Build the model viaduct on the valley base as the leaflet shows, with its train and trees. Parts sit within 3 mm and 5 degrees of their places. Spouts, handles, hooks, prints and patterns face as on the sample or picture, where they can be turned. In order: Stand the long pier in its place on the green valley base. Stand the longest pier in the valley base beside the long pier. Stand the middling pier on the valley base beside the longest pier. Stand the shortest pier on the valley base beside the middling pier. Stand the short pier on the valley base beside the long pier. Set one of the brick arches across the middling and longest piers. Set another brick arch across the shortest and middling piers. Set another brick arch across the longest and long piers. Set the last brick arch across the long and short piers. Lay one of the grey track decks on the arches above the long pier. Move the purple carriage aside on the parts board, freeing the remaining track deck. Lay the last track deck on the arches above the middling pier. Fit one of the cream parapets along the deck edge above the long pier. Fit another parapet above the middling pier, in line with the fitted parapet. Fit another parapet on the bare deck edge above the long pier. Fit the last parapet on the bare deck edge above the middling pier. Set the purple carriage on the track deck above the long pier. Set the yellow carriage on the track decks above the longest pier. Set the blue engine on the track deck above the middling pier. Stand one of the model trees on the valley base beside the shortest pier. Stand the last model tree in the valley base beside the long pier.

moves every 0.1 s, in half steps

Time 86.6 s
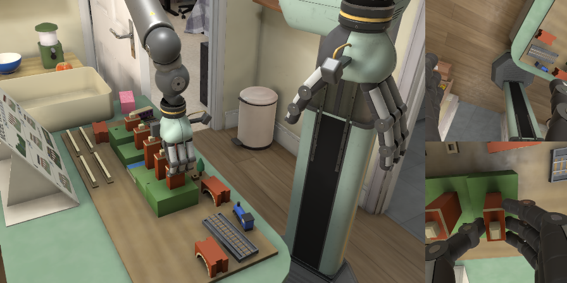C532 R483650462501600498551498414017t500481644i523515647m500516646r477515647e450542520 L548570371500600500423500564126t500576645i523426647m500426647r477426647e617482397

R503520502499502502500t500524489
R502524504t500525489
R500522503t500525488i500485494r500485494
R500516503
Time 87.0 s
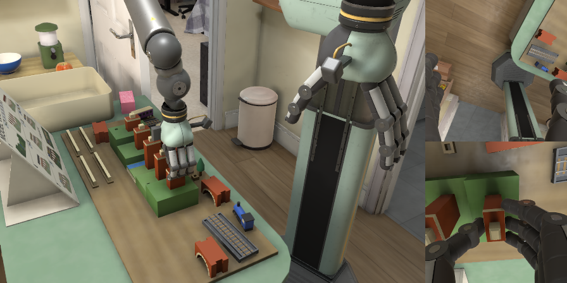C532 R483653462500600497550498414017t500481644i523515646m500515646r477515646e451544519 L548570371500600500423500564126t500576645i523426647m500426647r477426647e617482397

hold
hold
R500508503
R500502503
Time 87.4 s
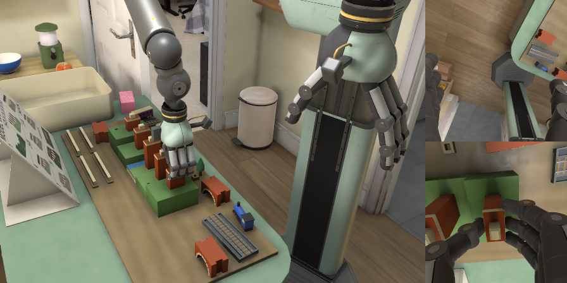C532 R483653462500600497550498414017t500481644i523515646m500515646r477515646e451544519 L548570371500600500423500564126t500576645i523426647m500426647r477426647e617482397

hold
hold
hold
Rt500514495i500493498m500493498r500493498
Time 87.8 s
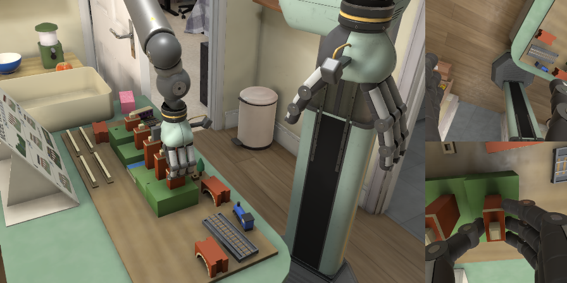C532 R483653462500600498550498414017t500481644i523515646m500515646r477515646e451544520 L548570371500600500423500564126t500576645i523426647m500426647r477426647e617482397

Rt500500499i500499500m500499500r500499500
Rt500499500i500501500m500501500r500501500
hold
Rt500501500i500501500m500501500r500501500
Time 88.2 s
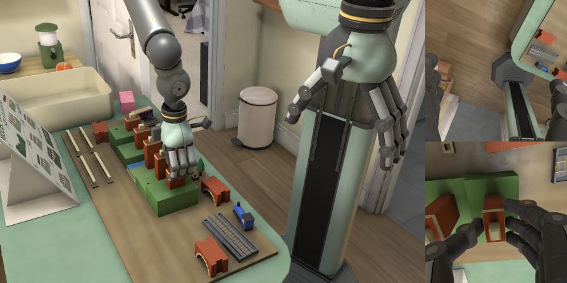C532 R483653461500600498550498414021t500478644i523517646m500517646r477517647e451545520 L548570371500600500423500564126t500576645i523426647m500426647r477426647e617482397

Rt500499500i500501500m500501500r500501500
Rt500496500i500505500m500505500r500505500
Rt500492500i500510500m500509500r500510500
Ri500508500m500507500r500508500
